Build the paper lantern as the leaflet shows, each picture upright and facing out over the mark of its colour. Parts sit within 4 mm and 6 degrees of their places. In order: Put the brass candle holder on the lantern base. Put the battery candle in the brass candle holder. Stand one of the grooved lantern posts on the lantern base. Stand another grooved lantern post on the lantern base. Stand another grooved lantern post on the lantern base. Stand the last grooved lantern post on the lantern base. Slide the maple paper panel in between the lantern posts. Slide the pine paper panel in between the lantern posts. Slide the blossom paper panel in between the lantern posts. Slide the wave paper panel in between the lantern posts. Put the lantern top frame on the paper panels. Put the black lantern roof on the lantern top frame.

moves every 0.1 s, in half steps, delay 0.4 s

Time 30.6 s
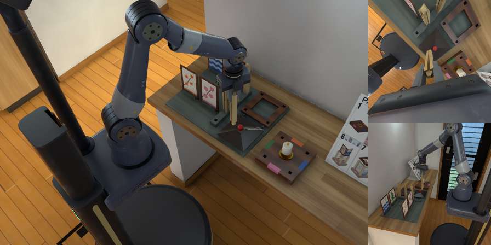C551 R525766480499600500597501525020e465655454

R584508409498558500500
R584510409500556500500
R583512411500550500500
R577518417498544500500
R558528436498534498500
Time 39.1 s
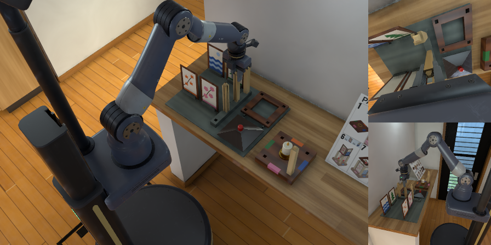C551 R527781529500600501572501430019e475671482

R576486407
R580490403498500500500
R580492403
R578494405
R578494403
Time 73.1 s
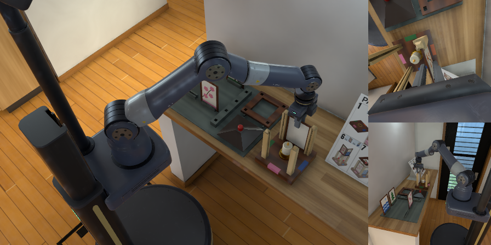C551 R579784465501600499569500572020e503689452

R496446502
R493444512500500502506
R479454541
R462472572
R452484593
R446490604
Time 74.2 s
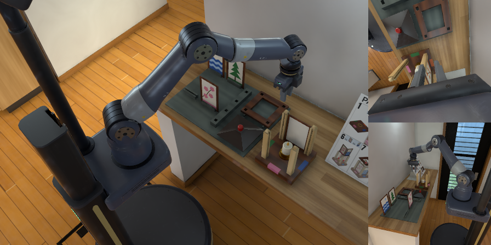C551 R565769492500600499569501572026e492678464

R444500606500500502500
R443502608
R443502610500500502500
R444502606500500504500
R444504606
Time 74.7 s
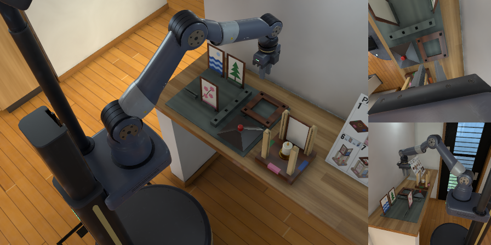C551 R550770522499600498569502572026e486679479

R446508604
R450516595500500500500
R462528568
R476534538
R489532515
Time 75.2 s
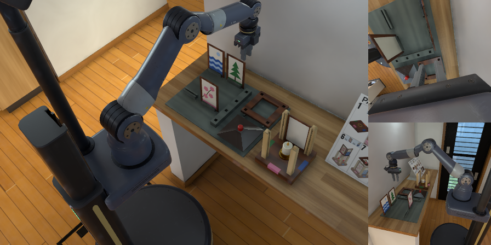C551 R535771552497600498569504572026e480686494

R496526502
R500516496
R500506496
hold
hold
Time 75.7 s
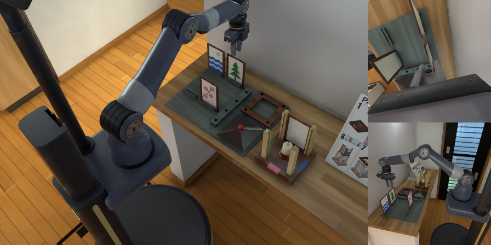C551 R529779563497600497569504572026e479694502

hold
R500508494500500502500
R500520492
R500530492
R500534494
R498530494
R498524496
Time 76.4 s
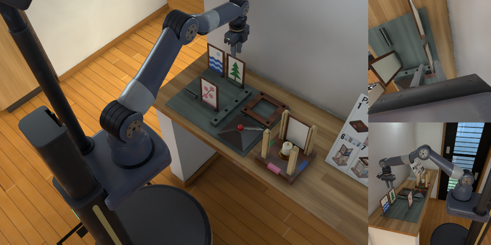C551 R529782563496600497569505572026e480695502

R498512496
hold
hold
R500498496500500500474
hold
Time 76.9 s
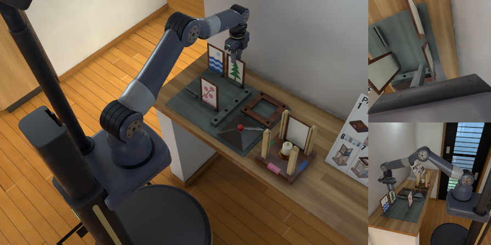C551 R529790562496600497569505572026e481698503

hold
R500498498
hold
hold
hold
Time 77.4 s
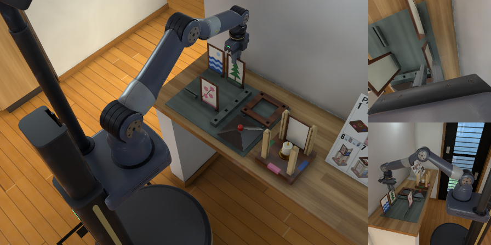C551 R529790562496600497569505572008e481698503

R500498496
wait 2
R500478498
R502458496500502500500
R503442488500506500500
R508434473500514500500
R516432443500524500500
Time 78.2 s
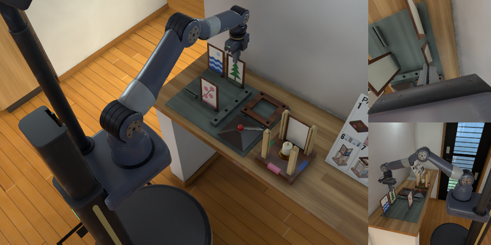C551 R529789562496600497569505572003e481697503

R525432414500534498500
R530436398500542498500
R531440392500548500500
R529444392500550500500
R529444390500552498500
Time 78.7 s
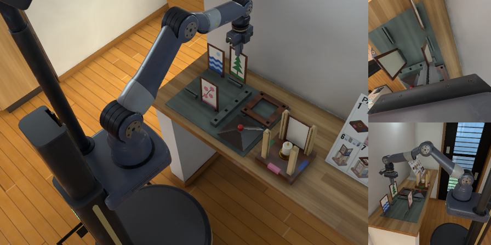C551 R532772551496600498581504559003e479684494

R529444390500554498500
R531446390500556498500
R533446388498556498500
R531446390498554500500
R531446388498554500500
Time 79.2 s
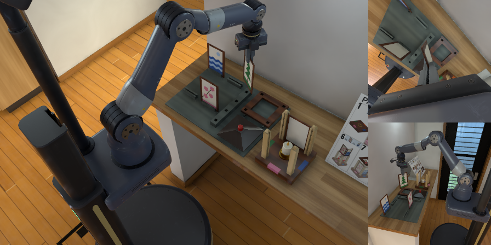C551 R541757522497600500599503515003e477669475

R531448388498554498500
R531450390498550498500
R533450388500548498500
R531456392500542498500
R528466400498536500500
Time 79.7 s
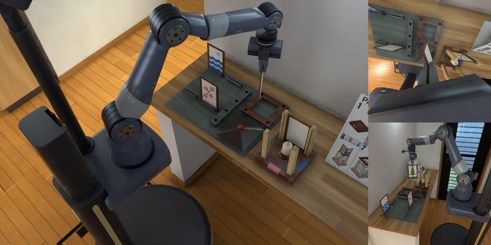C551 R549742493499600501593501464003e475662460

R519488425498526500500
R513510451498516500500
R506522476
R503524490500502500500
R500516498
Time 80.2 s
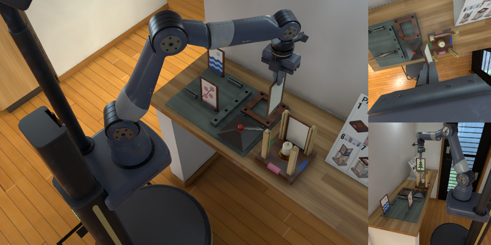C551 R557733466500600500574501432003e476660449

R500508498
hold
hold
hold
R502504498502500498500
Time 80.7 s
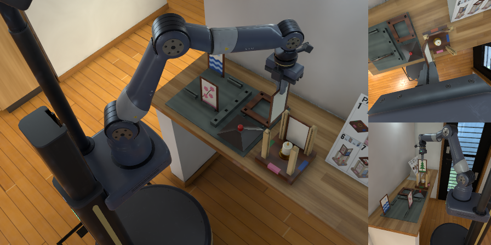C551 R558738464500600500572500430003e477661449

R502510500502498496500
R500518498
R500520498
R500516498
R502508498
hold
